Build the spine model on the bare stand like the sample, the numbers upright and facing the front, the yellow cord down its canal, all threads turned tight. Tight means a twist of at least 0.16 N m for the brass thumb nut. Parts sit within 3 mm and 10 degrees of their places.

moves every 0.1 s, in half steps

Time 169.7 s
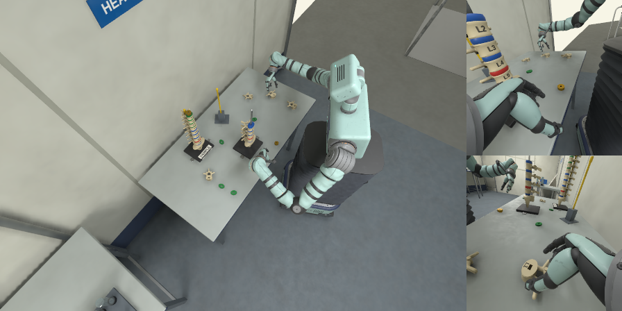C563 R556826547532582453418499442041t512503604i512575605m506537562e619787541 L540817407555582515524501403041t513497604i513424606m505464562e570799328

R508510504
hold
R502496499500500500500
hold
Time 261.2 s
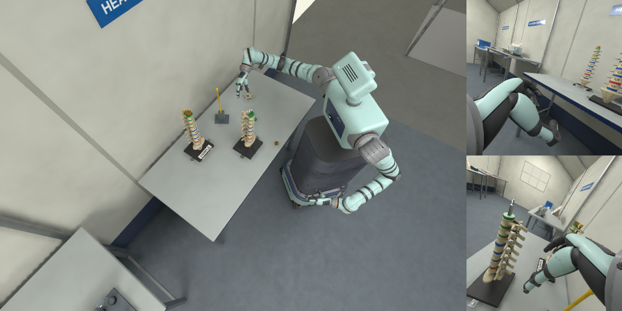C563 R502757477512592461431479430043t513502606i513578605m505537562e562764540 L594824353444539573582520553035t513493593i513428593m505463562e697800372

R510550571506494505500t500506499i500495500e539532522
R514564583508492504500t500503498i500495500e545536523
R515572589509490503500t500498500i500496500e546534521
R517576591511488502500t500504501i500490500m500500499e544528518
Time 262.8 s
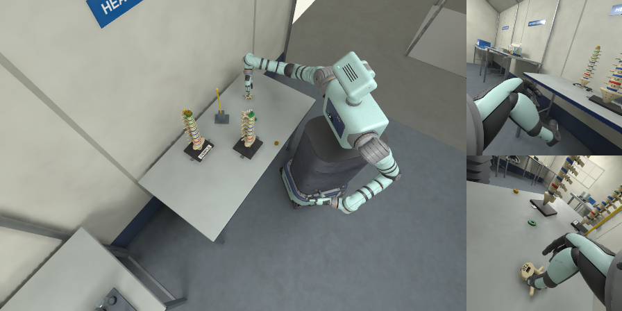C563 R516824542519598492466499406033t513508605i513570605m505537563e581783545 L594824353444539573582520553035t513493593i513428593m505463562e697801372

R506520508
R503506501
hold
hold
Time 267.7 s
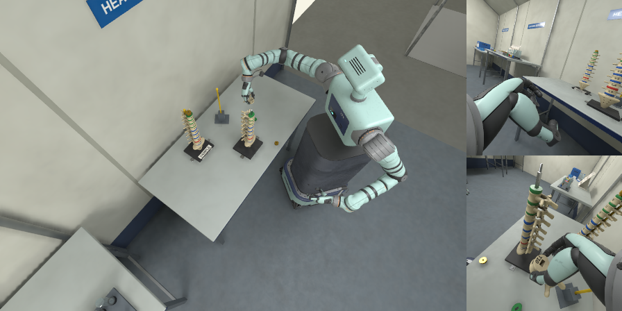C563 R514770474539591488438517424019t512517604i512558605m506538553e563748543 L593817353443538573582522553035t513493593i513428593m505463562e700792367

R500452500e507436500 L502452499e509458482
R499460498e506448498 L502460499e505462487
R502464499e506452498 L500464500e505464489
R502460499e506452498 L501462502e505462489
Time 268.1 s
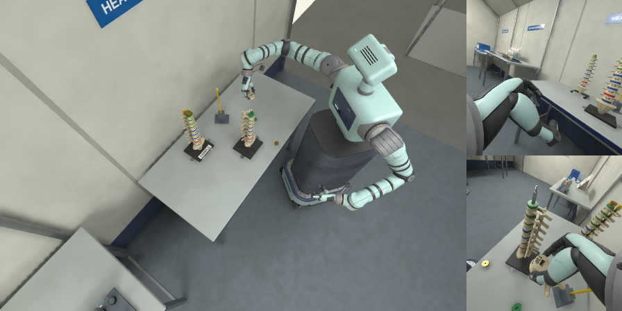C563 R513760474539591488438517424019t512517604i512558605m506538553e565735542 L593806353443538573582521553035t513493593i513428593m505463562e702783364

R502460499e505452497 L503460501e505462489
R502464499e505454497 L503462498e503462491
R502468499e505456497 L502466499e503462491
R500474500e505460497 L500474500501500497500e500466493
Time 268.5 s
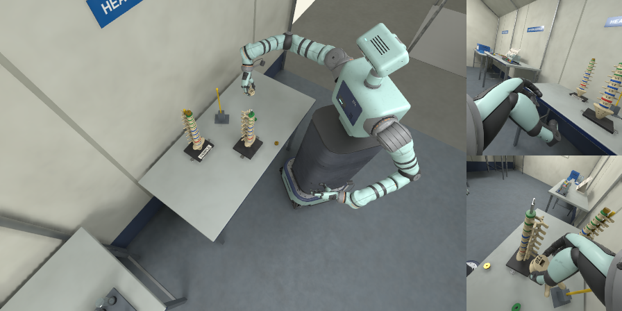C563 R513753474539591488438517424019t512517604i512558605m506538553e566725542 L594799353443538573582521553035t513493593i513428593m505463562e703775361

R500488500e503476498 Le499480496
L503498501
hold
hold
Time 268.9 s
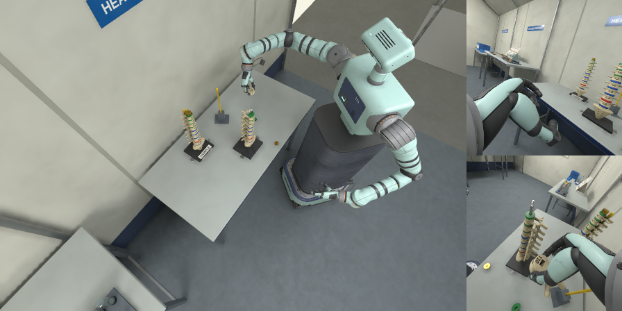C563 R513751474539591488438517424019t512517604i512558605m506538553e566722541 L594798353444539573582520553035t513493593i513428593m505463562e703772361

hold
R502482489501500502500
R499468474501498504500
R498454458501494509500
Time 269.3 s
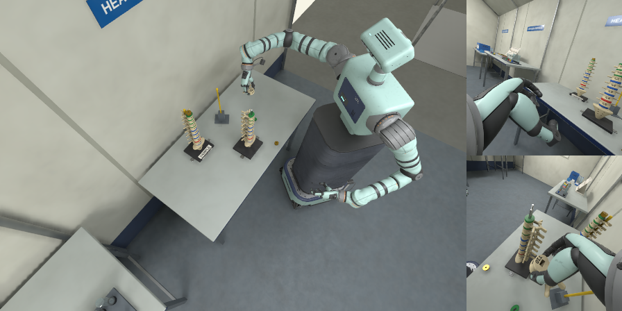C563 R513749473538592489438517423019t512517604i512558605m506538553e565721540 L594797353444539573582520553035t513493593i513428593m505463562e703772361

R497444443501492512500
R498436426501492516500
R497432412499490520500 L502496499
R503440406499490523500
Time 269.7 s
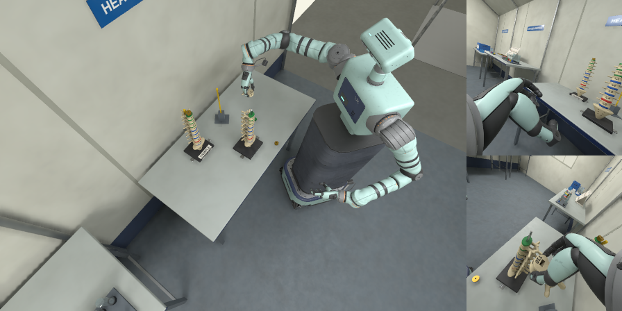C563 R511738459529595492441511420019t512517604i512558605m506538553e557716531 L593797353444539573582520553035t513493593i513428593m505463562e703772361

R506456406498490521500
R509480418498492518500
R512502436497494514500
R508516463497496509500
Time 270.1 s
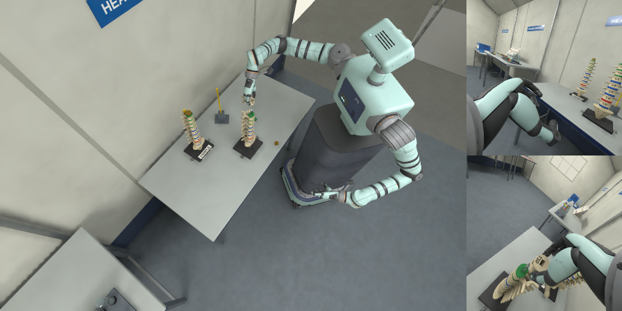C563 R512731440516598493446502416019t512517604i512558605m506538553e552715520 L594797353444539573582520553035t513493593i513428593m505463562e703772361

R506520484
R505512497
hold
hold
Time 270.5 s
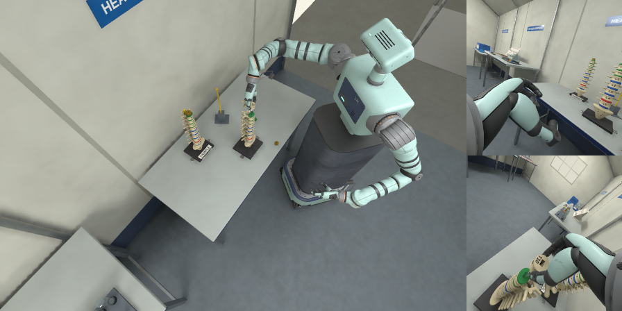C563 R513735436513599492447500415019t512517604i512558605m506538553e551718519 L594797353444539573582520553035t513493593i513428593m505463562e703772361

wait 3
R502498503
hold
R501496502
hold
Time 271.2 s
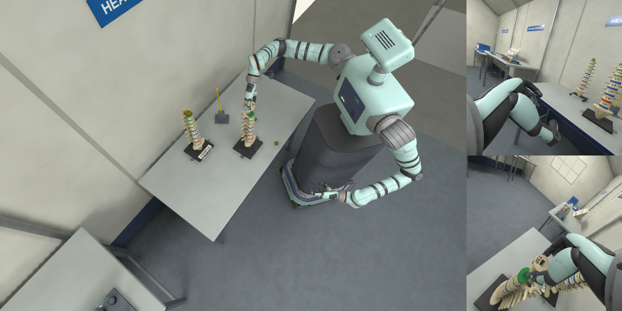C563 R512735436513599492447500415019t512517604i512558605m506538553e552718520 L594797353444539573582520553035t513493593i513428593m505463562e703772361

hold
hold
R503502501
R503506501499500498500
R502508499
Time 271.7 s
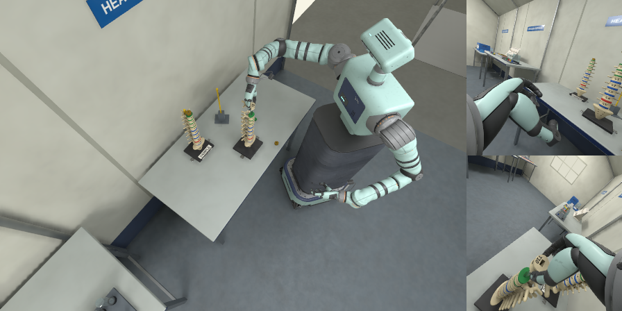C563 R513736436514599491447500415019t512517604i512558605m506538553e552718520 L594797353444539573582520553035t513493593i513428593m505463562e703772361

R503508501
R503508501
R503508501
R503508501
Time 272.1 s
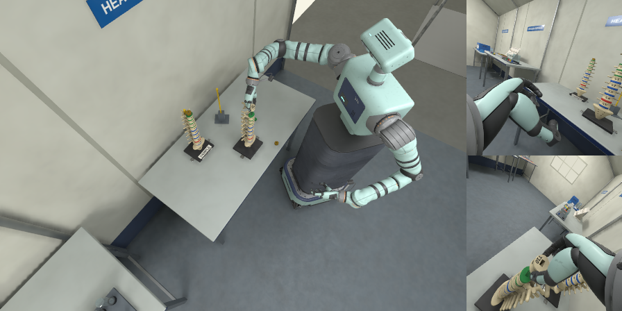C563 R513738436514599491447500415019t512517604i512558605m506538553e552720520 L594797353444539573582520553035t513493593i513428593m505463562e703772361

R501508502
R501508502
R503508501
R503508501
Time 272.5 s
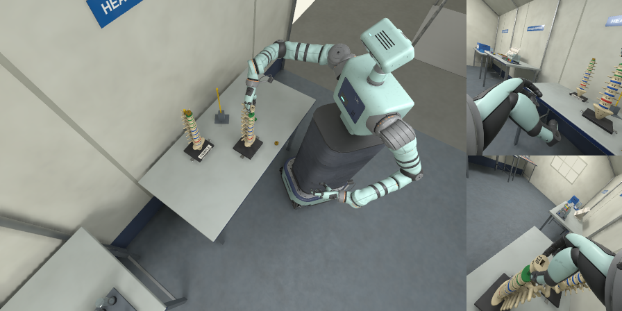C563 R513741436514599491447500415019t512517604i512558605m506538553e552721520 L594797353444539573582520553035t513493593i513428593m505463562e703772361

R503508501
R503508501
R503508501
R503508501
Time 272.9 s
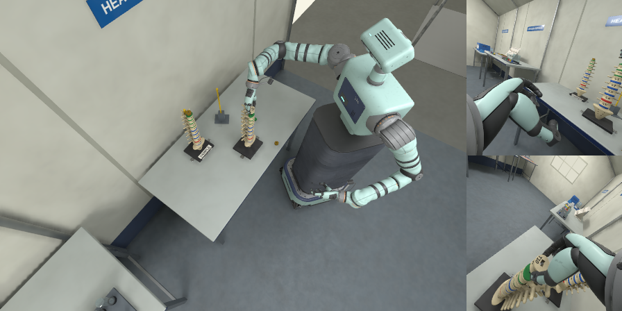C563 R513744436514599491447500415019t512517604i512558605m506538553e553723520 L594797353444539573582520553035t513493593i513428593m505463562e703772361

R503508501
R503508501
R503508501
R503508501
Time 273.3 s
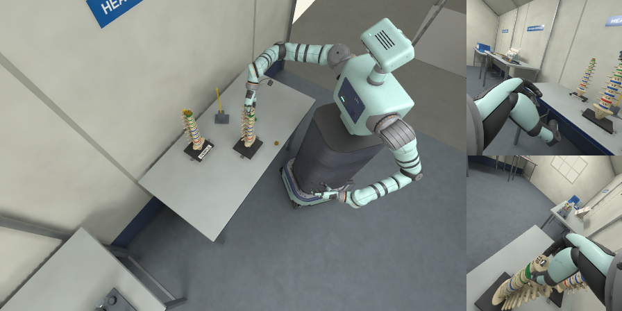C563 R513746436514599491447500415019t512517604i512558605m506538553e553724521 L594797353444539573582520553035t513493593i513428593m505463562e703772361

R502504499
hold
R503498501
hold
hold
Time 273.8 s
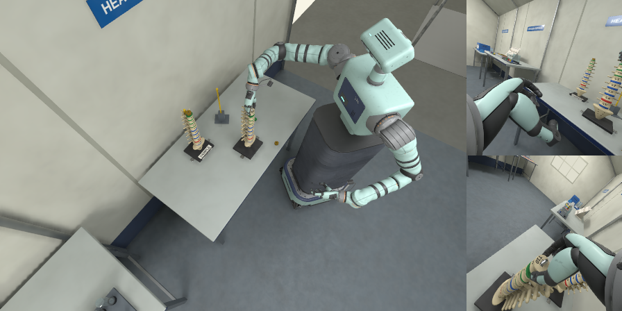C563 R513747436514599491447500415019t512517604i512558605m506538553e553725521 L594797353444539573582520553035t513493593i513428593m505463562e703772361

R503496501495498496500
R501496502492498488500
R498498501489500484500
R498498501486500480500
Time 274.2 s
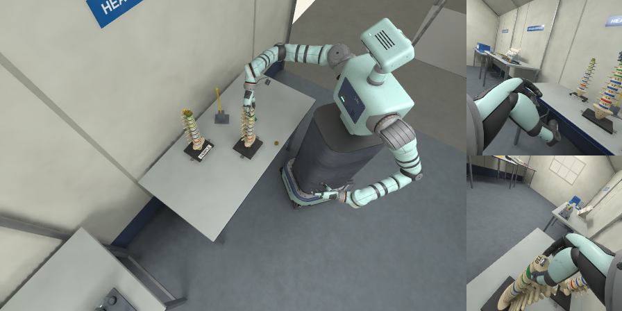C563 R512747436524596485447499415019t512517604i512558605m506538553e553726520 L594797353444539573582520553035t513493593i513428593m505463562e703772361

R499498503486500476500
R499498503485500474500
R499500503486500480500t503518496
R501502502490500485500
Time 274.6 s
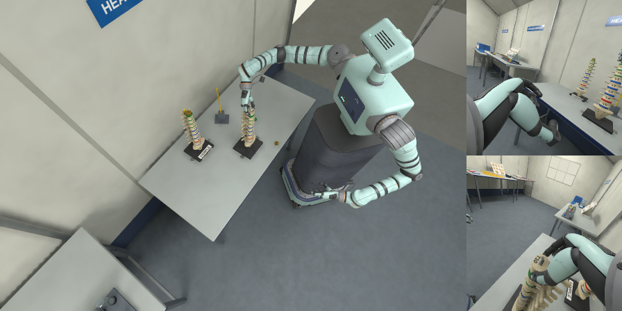C563 R512747436538589476447499415019t512517604i512558605m506538553e553729520 L593797353444539573582520553035t513493593i513428593m505463562e703772361

R503506501493500490500
R503512501
R503510501
hold
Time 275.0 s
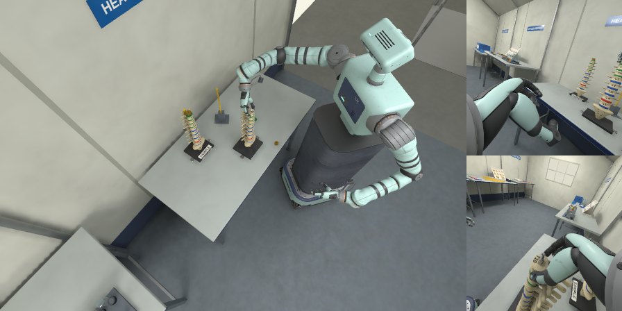C563 R512749436542587473447499415019t512517604i512558605m506538553e554731519 L594797353444539573582520553035t513493593i513428593m505463562e703772361

hold
R503498498
Rt501516497i502487497
Rt501505500i501500501m500500502
Rt501493502i500514502m500499505
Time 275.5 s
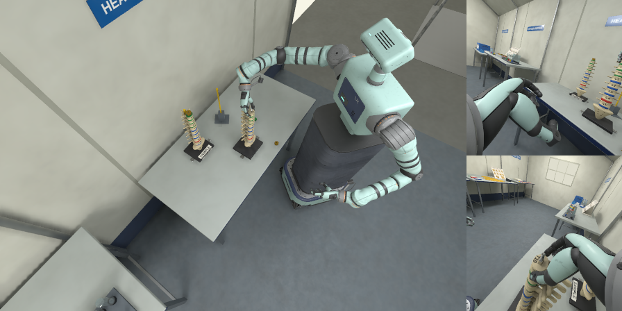C563 R512749436542587473447499415019t512516605i512559606m506538553e554731519 L594797353444539573582520553035t513493593i513428593m505463562e703772361

Rt500481501i499527499m500499507
Rt500477499i500525498m500499507
Rt500482497i501517497
Rt500488497i501508498
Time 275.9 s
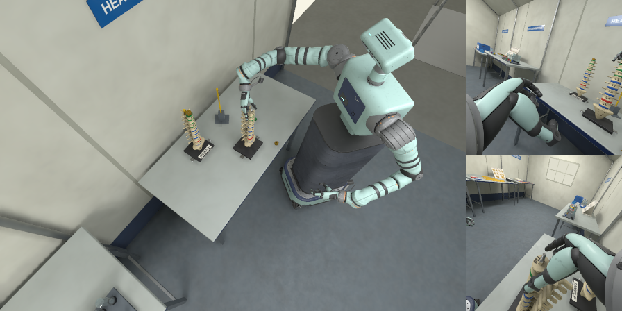C563 R512749436542587473447499415053t513496605i512585605m506536561e554731519 L594797353444539573582520553035t513493593i513428593m505463562e703772361

hold
hold
R497482507t500505501i500499501
R495466511497500502500t500509500i500493502
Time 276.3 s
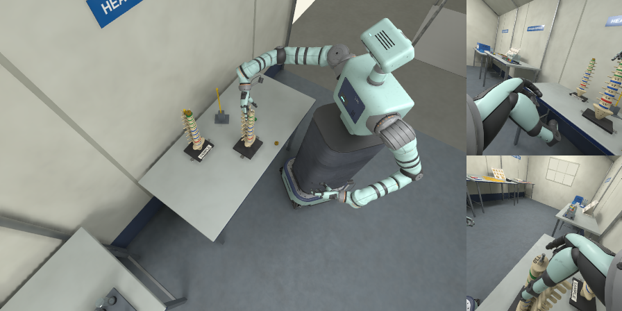C563 R512748436542587473447499415060t513490603i513589604m506536562e554730519 L594797353444539573582520553035t513493593i513428593m505463562e703772361

R515458507485496510500t500508499i500489497
R539456504474494518500t500506496i500493498
R563460510463494523500t500505495i500495494e544552552
R577468517453494527500t500504500i500498501
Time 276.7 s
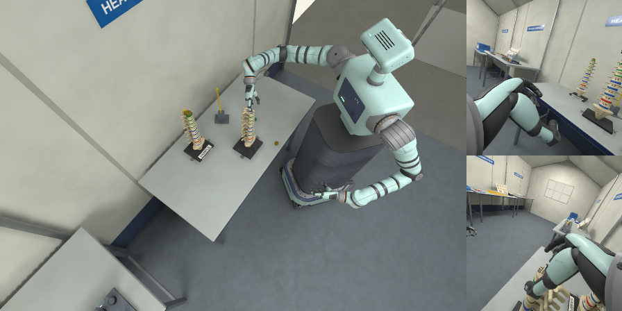C563 R519740437532585459451478415044t513501601i513578602m506536562e559735527 L594797353444539573582520553035t513493593i513428593m505463562e703772361

R585486528451498527500t500501499i500499498
R587506542452502526500t498500498
R577536559460510520500t498499498
R562562572472516512500t500500498e647596537
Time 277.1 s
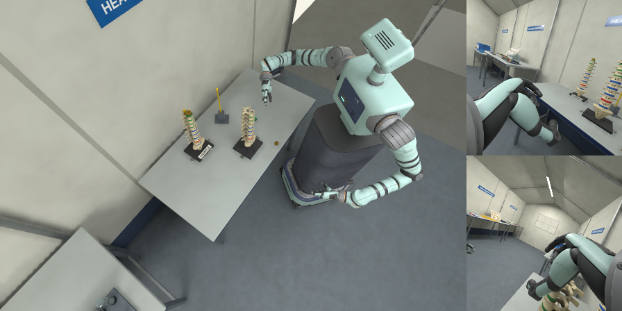C563 R535741446515571432457442431042t512502599i513577600m506536562e582755541 L594797353444539573582520553035t513493593i513428593m505463562e703772361

R542580575484520501500i500500499e642576523
R525588575494522495500
R510594571502524489500
R501596568507524485500
